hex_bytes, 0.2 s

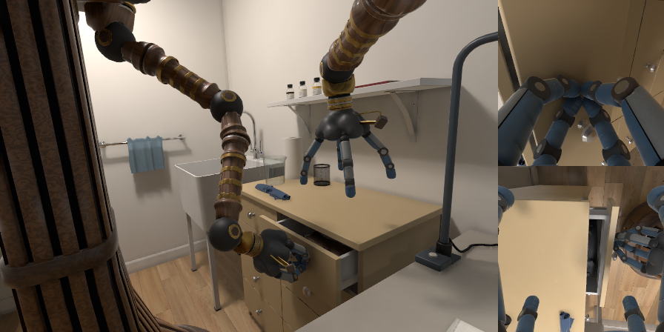R 249 168 662, 9 99 5, -96 7 27, 195, tips 0 -110 178, 110 0 178, 0 110 178, -110 0 178. L 124 433 690, 71 57 41, 0 58 -81, 4, tips 0 13 178, 14 1 178, 0 -11 179, -15 1 180. Base. Camera 494, -1 18 98, 100 7 0

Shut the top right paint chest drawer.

8008008008008008000008008008008008008008008008008008008008517B38A28218157F4FAB8007F280181D80080180A7EF7FE800800800800800800
